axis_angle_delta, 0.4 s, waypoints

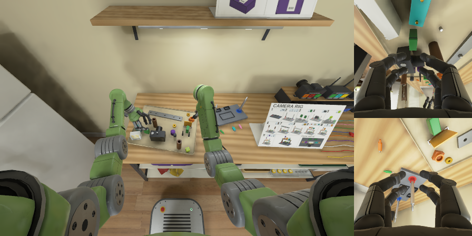R 612 -176 996, 22 -22 -95, 70 71 0, 28, tips 18 -22 147, 18 22 147, -18 22 147, -18 -22 147. L 577 205 939, -13 -45 -88, 96 -27 0, 28, tips 18 22 147, 18 -22 146, -18 -22 147, -18 22 147. Base. Head 0 52. Camera 112 3 1624, 61 0 -79, 0 -100 0

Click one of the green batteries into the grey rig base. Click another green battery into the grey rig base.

right position: -1.5 8.8 -4.4; rotation: -0.21 -0.32 0.92 26.8; gripper: 2.8; thumb: 0.0 0.0 0.0; index: 0.0 0.0 0.0; middle: 0.0 0.0 0.0; ring: 0.0 0.0 0.0
left position: 0.0 -0.1 0.1; rotation: 0.81 -0.31 0.50 0.2; thumb: 0.0 0.0 0.0; index: 0.0 0.0 0.0; middle: 0.0 -0.1 0.0; ring: 0.0 0.0 0.0
base: 0.0 0.0 0.0
